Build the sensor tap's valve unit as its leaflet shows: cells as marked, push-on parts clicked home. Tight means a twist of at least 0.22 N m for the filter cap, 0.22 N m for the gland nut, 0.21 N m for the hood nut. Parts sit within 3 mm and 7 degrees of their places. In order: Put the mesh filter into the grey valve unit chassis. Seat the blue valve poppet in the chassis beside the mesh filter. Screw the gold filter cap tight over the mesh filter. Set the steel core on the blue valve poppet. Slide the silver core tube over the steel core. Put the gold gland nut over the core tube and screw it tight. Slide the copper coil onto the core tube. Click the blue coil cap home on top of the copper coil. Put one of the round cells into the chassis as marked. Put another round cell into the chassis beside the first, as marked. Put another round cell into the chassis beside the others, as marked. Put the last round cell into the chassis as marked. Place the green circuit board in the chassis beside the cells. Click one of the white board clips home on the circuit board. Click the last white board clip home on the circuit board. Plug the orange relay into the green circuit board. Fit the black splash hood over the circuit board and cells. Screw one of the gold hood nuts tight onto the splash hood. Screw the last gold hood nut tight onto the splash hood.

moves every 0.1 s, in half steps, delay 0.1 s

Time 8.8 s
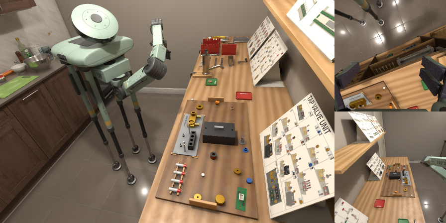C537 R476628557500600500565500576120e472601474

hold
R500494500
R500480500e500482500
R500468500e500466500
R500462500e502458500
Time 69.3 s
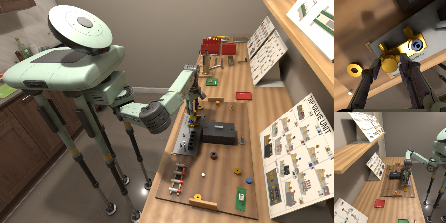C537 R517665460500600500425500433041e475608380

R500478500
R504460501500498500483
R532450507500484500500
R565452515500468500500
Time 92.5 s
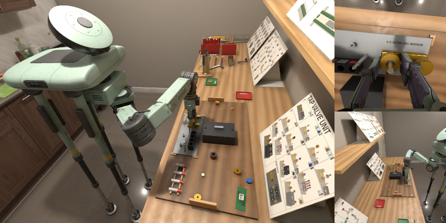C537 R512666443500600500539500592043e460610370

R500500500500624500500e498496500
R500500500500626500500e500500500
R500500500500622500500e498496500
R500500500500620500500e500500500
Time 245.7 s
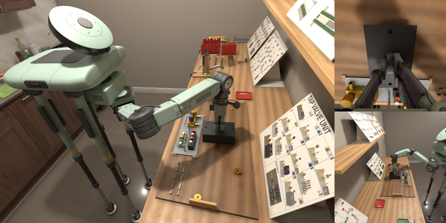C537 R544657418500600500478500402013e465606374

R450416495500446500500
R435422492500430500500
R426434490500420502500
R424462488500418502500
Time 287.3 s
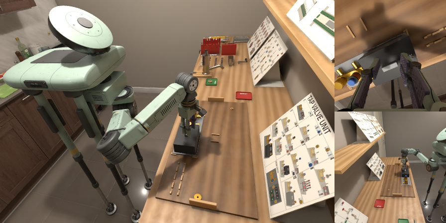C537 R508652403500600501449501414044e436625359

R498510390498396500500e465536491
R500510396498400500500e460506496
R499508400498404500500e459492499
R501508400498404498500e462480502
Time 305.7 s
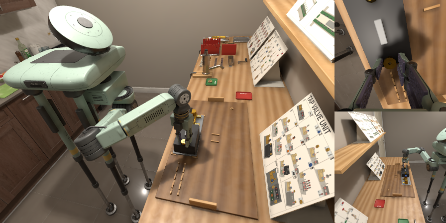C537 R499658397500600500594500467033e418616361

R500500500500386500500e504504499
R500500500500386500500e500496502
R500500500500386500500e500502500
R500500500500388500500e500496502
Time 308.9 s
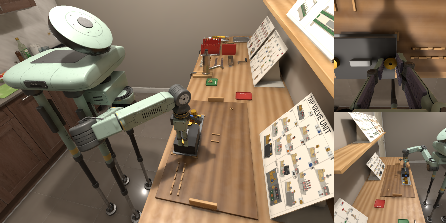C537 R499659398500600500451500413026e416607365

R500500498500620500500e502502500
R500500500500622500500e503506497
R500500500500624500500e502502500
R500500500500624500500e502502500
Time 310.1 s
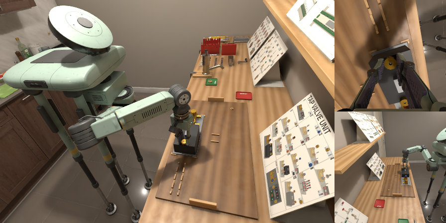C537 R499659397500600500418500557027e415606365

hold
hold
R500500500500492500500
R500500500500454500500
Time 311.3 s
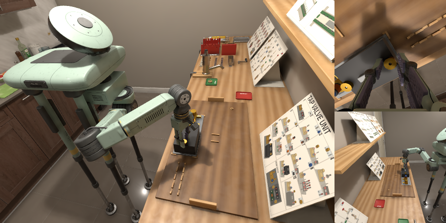C537 R499659397500600500443500418033e419616361

R500500500500388500500e498498500
R500500500500386500500e498494502
R500500500500386500500e500498500
R500500500500388500500e498498500
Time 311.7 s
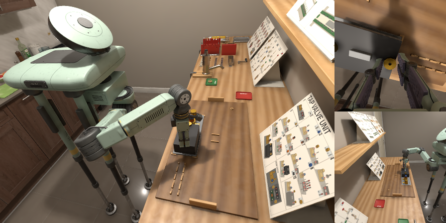C537 R499659397500600500521500402033e419616361

R500500500500386500500e500500500
R500500500500388500500e498498500
R500500500500386500500e502506498
R500500500500388500500e500506498
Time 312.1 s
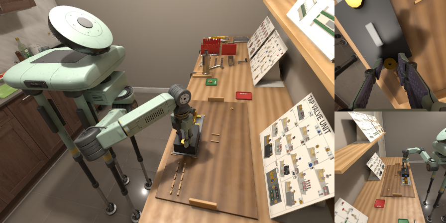C537 R499659397500600500585500448033e419616361

R500500500500384500500e498498500
R500500500500388500500e500500500
R500500500500386500500e498494502
R500502500500388500500e498500500
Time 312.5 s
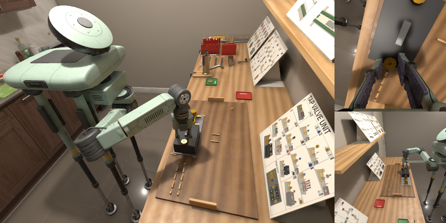C537 R499659397500600500596500528033e419616361

R500500500500386500500e500496502
R500500500500388500500e504504499
R500500500500388500500e504504499
R500500500500386500500e509520494
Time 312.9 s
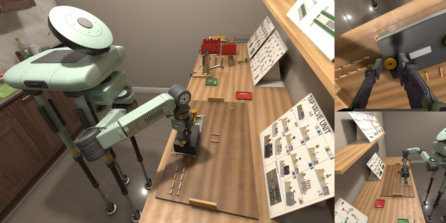C537 R499659397500600500545500589033e419617361

R500500500500392500488e504504499
R500500500500432500500e497492503
R500500500500474500500
hold
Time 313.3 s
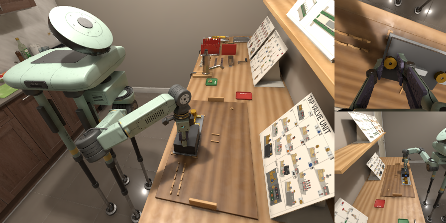C537 R499659397500600500495500600027e419617361

R500500500
hold
R500500500500508500494
R500500500500550500500
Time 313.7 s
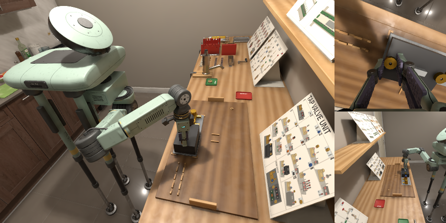C537 R499659397500600500497500600026e419617361

R500500500500596500500e483452518
R500500500500618500500
R500500500500622500500e489464515
R500500502500622500500e499488504
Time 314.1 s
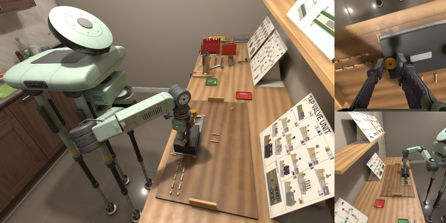C537 R499659397500600500568500574026e416608364

R500500502500622500500e500494502
R500500502500622500500e504502499
R500500500500624500500e505510497
R502500500500622500500e502498502
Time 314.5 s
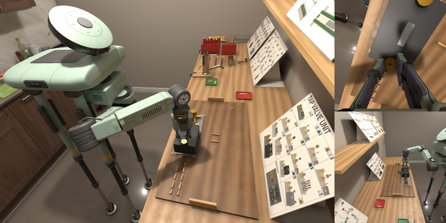C537 R499659397500600500600500495026e416608364

R502500502500624500500e502496502
R502500502500622500500e502496502
R502500500500622500500e502498502
R502500500500622500500e503504497
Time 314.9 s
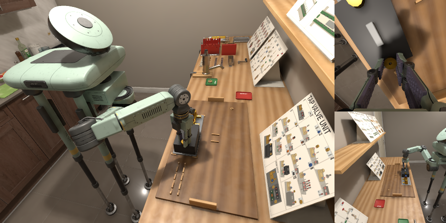C537 R499659397500600500558500419026e416607365

R502500500500624500500e505510495
R502500500500624500500e500496502
R502500500500622500500e500496502
R502500500500622500500e500500500
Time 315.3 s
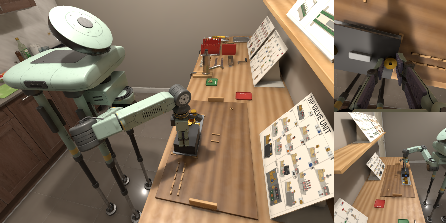C537 R499659398500600500473500404026e416607365

R502500500500624500500e500500500
R502500498500622500500e500504498
R502500498500624500500e501508496
R500500498500624500500e498496502
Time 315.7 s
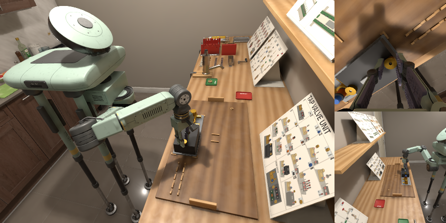C537 R499659398500600500408500460026e416608364

R500500498500624500500e498498500
R500500500498624500500e497490505
R500500500498614500500e498494502
R500500500500574500500e500502500
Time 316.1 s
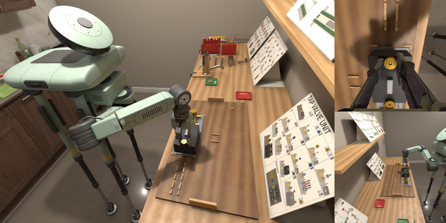C537 R499659397500600500410500544026e416606365

R500500498500530500500
hold
hold
R500500500500500500510
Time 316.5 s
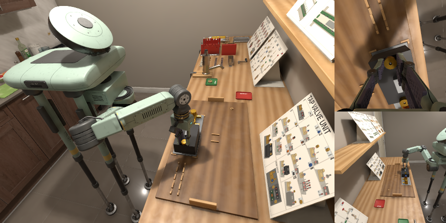C537 R499659397500600500417500556026e416607365

R500500500500500500507
hold
hold
R500500500500474500500
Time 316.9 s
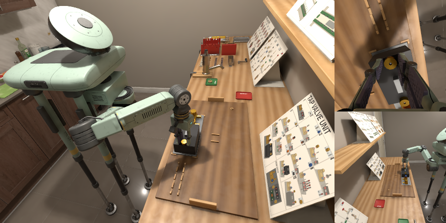C537 R499659397500600500417500556033e416607365

R500500500500426500500
R500500500500390500500
R500500500500380500500
R500500500500376500500e510526490
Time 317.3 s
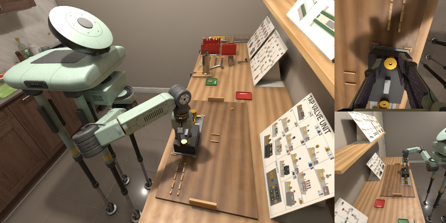C537 R499659397500600500400500492033e418616361

R500500500500378500500e500494502
R500500500500376500500e500496502
R500500500500378500500e502502500
R500500500500378500500e502500500
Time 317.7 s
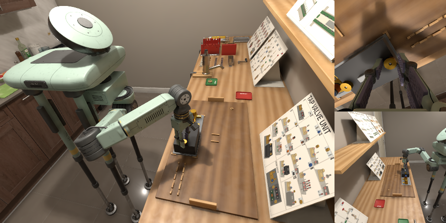C537 R499659397500600500444500417033e419616361

R500500500500378500500e502500500
R500500500500378500500e496496501
R500500500500378500500e498500500
R500500500500376500500e500504498
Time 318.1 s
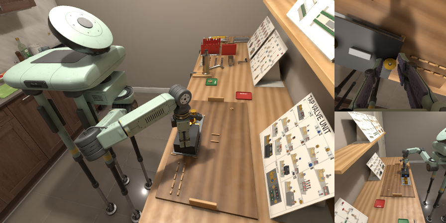C537 R499659397500600500530500405033e419616361

R500500500500378500500e500500500
R500500500500378500500e498498500
R500500500500378500500e496498501
R500500500500378500500e498500500
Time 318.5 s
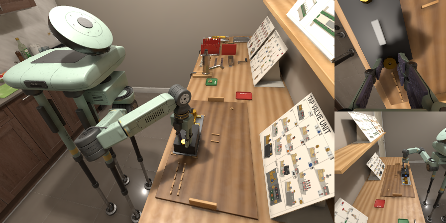C537 R499659397500600500593500462033e419616361

R500500500500376500500e502506498
R500500500500378500500e500500500
R500500500500378500500e498498500
R500502500500378500500e500502500
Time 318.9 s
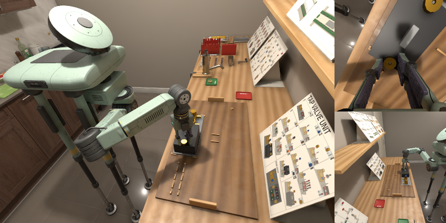C537 R499659397500600500587500549033e418616361

R500500500500376500500e500496502
R500500500500404500479e498494502
R500500500500452500500
hold
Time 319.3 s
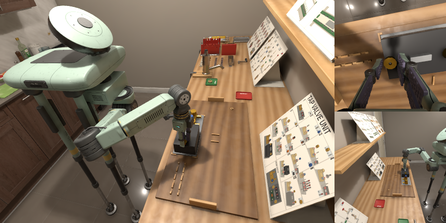C537 R499659397501600500539500592029e418616361

R500500500
R500500500500500500500
hold
hold
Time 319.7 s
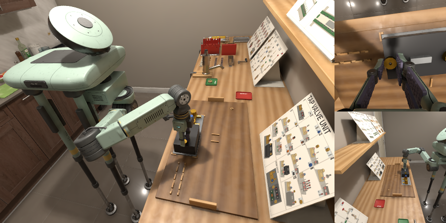C537 R499659397500600500538500592026e418616361

hold
R500500500500526500500
R500500500500570500500
R500500500500602500500e484446522
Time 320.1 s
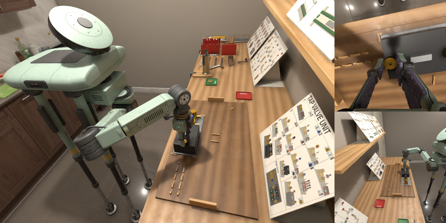C537 R499659397500600500558500582026e417613362

R500500500500616500500e489460517
R500500500500614500500e494478510
R500500500500614500500e500496502
R500500502500618500500e504504499
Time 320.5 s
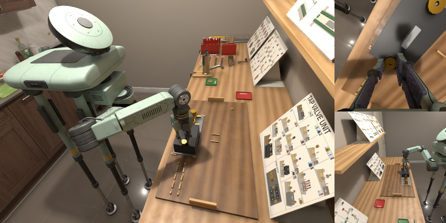C537 R499659397500600500599500511026e415607364

R500500502500614500500e502498502
R502500500500616500500e502498500
R502500500500616500500e502502498
R502500500500616500500e502500500
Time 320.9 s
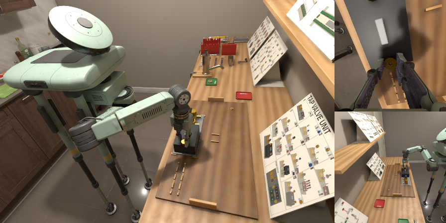C537 R499659397500600500574500433026e416608364

R502500500500616500500e502502500
R502500500500616500500e500500500
R502500500500616500500e502500500
R502500500500616500500e502500500
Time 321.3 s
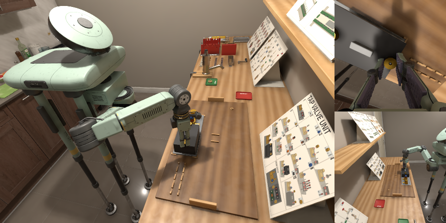C537 R499659397500600500500500400026e416607364

R502500500500616500500e500500500
R502500500500618500500e502506498
R502500500500616500500e500502498
R502500500500610500500e500498500
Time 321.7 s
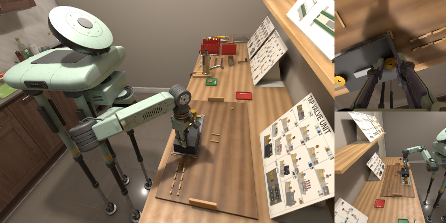C537 R499659398500600500425500433026e416608364

R502500498500600500500e500500500
R500500498500586500500e502508498
R500500500500570500500
R500500500498548500500
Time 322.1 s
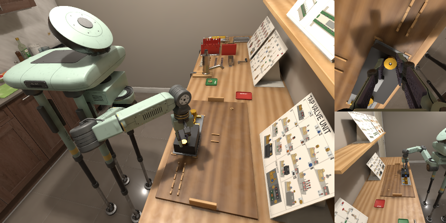C537 R499659397500600501400500490026e416608364

R500500500498524500500
R500500500500508500500
hold
hold
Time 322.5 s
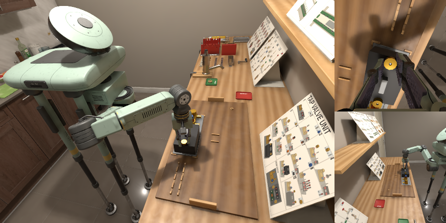C537 R499659397500600500400500500026e415606365

R500500500500502500510
R500500500500502500508
hold
hold
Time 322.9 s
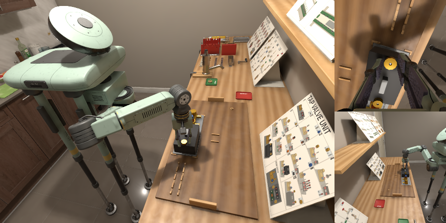C537 R499659397500600500400500501034e415606365

R500490500
R500470500
R500446500500500500526e510502498
R500424500e517508494
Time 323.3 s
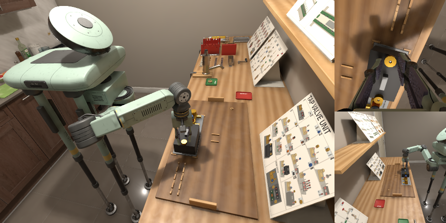C537 R499653397500600500400500501034e416605365

R500412500e517490502
R500402500e520480508
R500412502e526486505
R500434502e525496501
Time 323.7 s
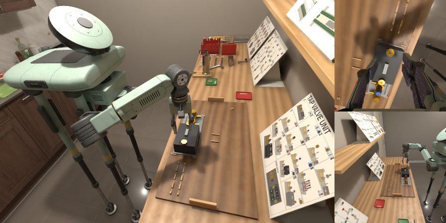C537 R499634397500600500400500501060e420603366

R500462500
hold
hold
hold
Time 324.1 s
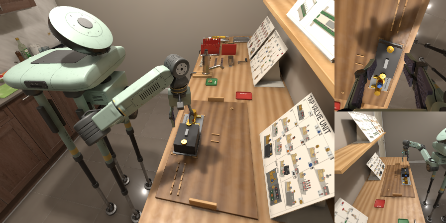C537 R499629398500600500400500501060e422602366

hold
hold
hold
hold
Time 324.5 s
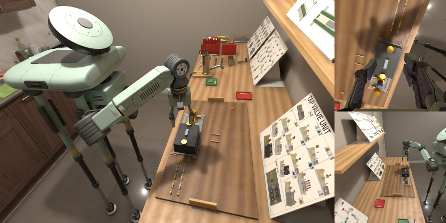C537 R499629397500600500400500501060e422602366

hold
hold
hold
hold
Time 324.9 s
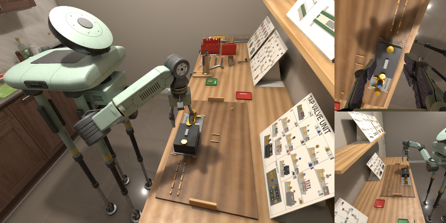C537 R499629397500600500400500501060e422602366

hold
hold
hold
hold
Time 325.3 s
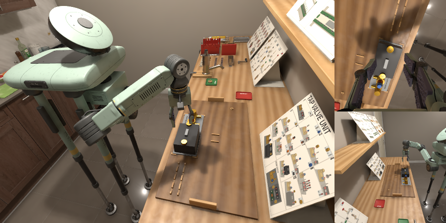C537 R499629397500600500400500501060e422602366

hold
hold
hold
hold
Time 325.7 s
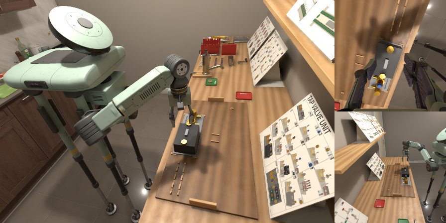C537 R499629397500600500400500501060e422602366

done
